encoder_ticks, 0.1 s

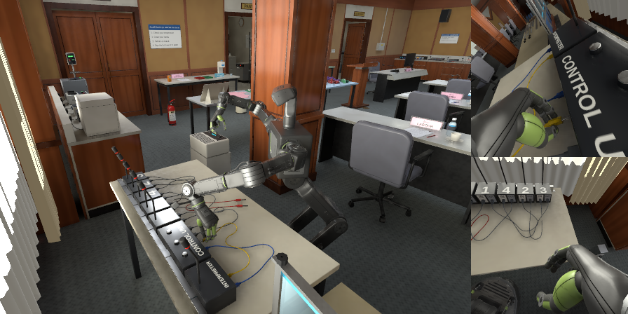R joints 136 80 -111 105 -68 89 -141, 383 -341 1078, -34 36 -87, 93 0 -37, 44, tips 15 17 124, 24 76 125, 7 77 125, -10 41 66, -21 39 60. L joints 99 45 -122 76 -90 102 -19, 469 417 840, 1 1 -100, 68 -73 -1, 8, tips 15 -35 124, 24 -58 125, 6 -58 125, -10 -43 56, -22 -42 51. Torso joints 364. Base. Camera 412 1372 1642, -7 -91 -40, -100 8 0
3592,2955,788,3244,1269,3055,439,44,15,17,124,24,76,125,7,77,125,-10,41,66,-21,39,60,3172,2559,656,2914,1024,3203,1833,8,15,-35,124,24,-58,125,6,-58,125,-10,-43,56,-22,-42,51,364,0,0,2048

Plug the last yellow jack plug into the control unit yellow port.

3592,2954,788,3243,1270,3055,439,45,15,17,124,24,76,125,6,77,125,-10,41,66,-21,39,60,3169,2551,657,2897,1021,3201,1826,0,17,-51,119,22,-50,122,6,-52,122,-10,-43,56,-21,-41,52,364,0,0,2048
